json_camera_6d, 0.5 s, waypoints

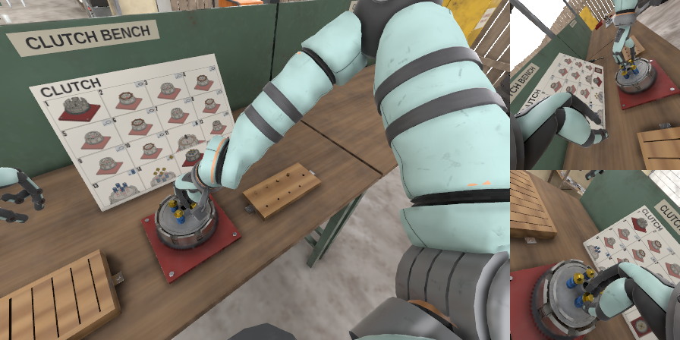R -144 79 509, -4 70 71, -85 -40 34, 14, tips 11 25 104, 21 50 105, 5 52 105. L -379 69 369, -4 70 72, -39 65 -65, 5, tips 13 -27 105, 13 -52 106, 6 -37 62. Base. Head -29 41. Camera 551, 5 -70 -71
{"right": {"position": [-0.144, 0.079, 0.509], "rotation": [-0.520, 0.594, -0.614, -0.853, -0.398, 0.337], "gripper": 0.014, "thumb": [0.011, 0.025, 0.104], "index": [0.021, 0.050, 0.105], "middle": [0.005, 0.052, 0.105]}, "left": {"position": [-0.379, 0.069, 0.369], "rotation": [0.918, 0.308, -0.248, -0.393, 0.647, -0.653], "gripper": 0.005, "thumb": [0.013, -0.027, 0.105], "index": [0.013, -0.052, 0.106], "middle": [0.006, -0.037, 0.062]}, "base": [0.000, 0.000, 0.000], "head": [-0.509, 0.708]}

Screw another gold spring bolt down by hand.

{"right": {"position": [-0.146, 0.079, 0.509], "rotation": [0.529, 0.623, -0.576, -0.847, 0.347, -0.403], "gripper": 0.014, "thumb": [0.013, 0.023, 0.105], "index": [0.021, 0.050, 0.105], "middle": [0.005, 0.051, 0.106]}, "left": {"position": [-0.381, 0.069, 0.369], "rotation": [0.919, 0.308, -0.248, -0.393, 0.647, -0.654], "gripper": 0.005, "thumb": [0.013, -0.028, 0.105], "index": [0.013, -0.052, 0.106], "middle": [0.005, -0.037, 0.062]}, "base": [0.000, 0.000, -0.001], "head": [-0.509, 0.708]}
